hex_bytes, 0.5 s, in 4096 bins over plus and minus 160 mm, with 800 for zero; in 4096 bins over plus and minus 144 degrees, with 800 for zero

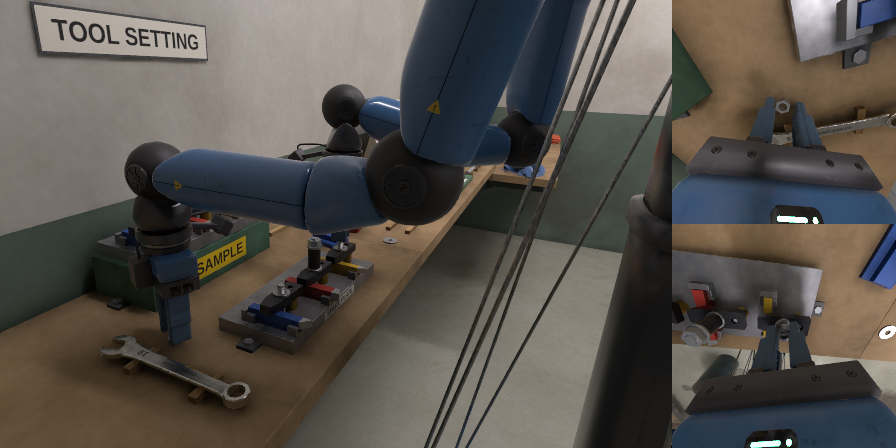R 15 282 762, 0 100 0, 17 0 99, 18. L -219 349 540, 0 100 0, 62 0 -79, 27. Base. Camera 375, 1 33 94, 100 -3 0

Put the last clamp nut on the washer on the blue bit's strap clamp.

800800800800800800E3E7FA7F3887800800800B57800800800
